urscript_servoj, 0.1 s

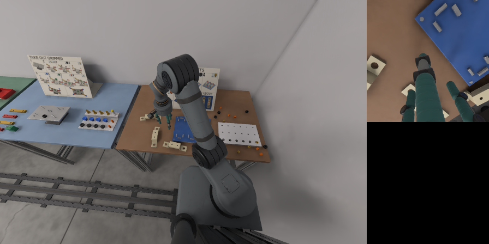R joints -36 -5 31 111 -11 43 27, 449 325 911, 0 1 -100, 4 -100 -1, 72. Torso joints 765. Base. Head 5 56. Camera 11 175 1587, 56 5 -83, 9 -100 0
servoj([-0.6363, -0.0823, 0.5454, 1.9389, -0.1917, 0.7589, 0.4735])
rq_move(111)
set_torso([0.765])
set_base([0.000, 0.000, 0.0000])
set_head([0.0857, 0.9774])

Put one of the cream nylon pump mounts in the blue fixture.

servoj([-0.6658, -0.0904, 0.5535, 1.9402, -0.1896, 0.7480, 0.5149])
